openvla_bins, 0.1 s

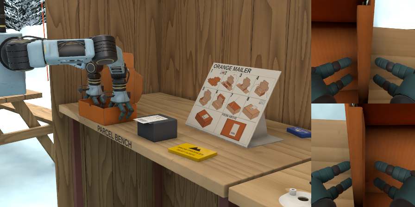R -156 74 1687, 3 98 18, -60 -13 79, 38, tips 19 -28 112, 19 27 112, -19 27 112, -19 -27 112. L -305 35 1882, -4 96 26, -60 -23 77, 39, tips 19 28 112, 19 -27 112, -19 -27 112, -19 27 111. Base. Camera 1289, 0 -98 -20

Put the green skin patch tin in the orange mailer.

128 128 128 128 128 128 92 128 128 128 128 128 128 128 127 128 128 128 128 128 128 128 128 128 128 92 128 128 128 128 128 128 128 128 128 128 128 128 128 128 128
